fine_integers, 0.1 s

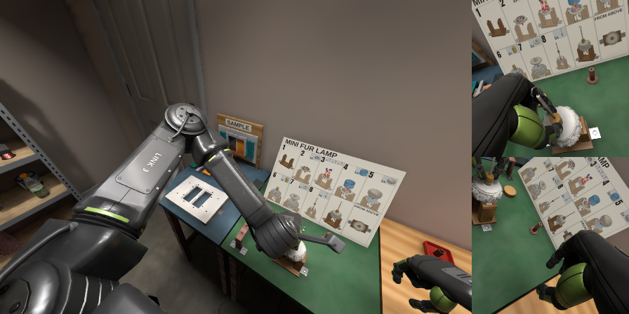R 373 -247 174, -1 0 -100, 85 53 -1, 15, tips 15 26 124, 15 68 125, 7 44 74, -10 40 66, -22 39 59. L 392 -10 138, 4 -28 -96, -99 -13 0, 5, tips 15 -32 124, 17 -60 125, 7 -45 63, -10 -43 56, -22 -41 51. Base. Camera 99 38 634, 71 37 -61, 46 -89 0
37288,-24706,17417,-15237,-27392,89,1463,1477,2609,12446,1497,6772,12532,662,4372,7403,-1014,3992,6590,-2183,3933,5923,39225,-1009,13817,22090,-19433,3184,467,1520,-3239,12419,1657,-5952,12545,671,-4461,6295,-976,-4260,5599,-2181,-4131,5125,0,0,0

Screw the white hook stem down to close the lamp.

37296,-24696,17413,-15234,-27392,88,1419,1479,2625,12444,1498,6801,12525,651,4311,7371,-1024,4062,6512,-2161,3933,5923,39194,-1071,13823,22133,-19379,3184,0,1520,-3639,12319,1657,-5552,12445,669,-4410,6315,-984,-4278,5566,-2121,-4068,5134,0,2,0
